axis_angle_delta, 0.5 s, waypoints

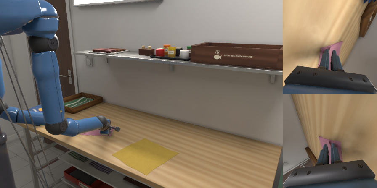R 537 -123 33, 68 36 -64, -58 -26 -77, 12. L 440 95 28, 73 25 -64, 59 25 77, 12. Base. Camera -509 -1057 724, 80 51 -30, 53 -84 -2

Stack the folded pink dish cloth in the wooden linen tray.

right position: -1.0 -0.6 1.0
left position: -1.1 -0.3 0.9; rotation: 0.26 -0.91 0.33 0.1
base: 0.0 0.0 0.0
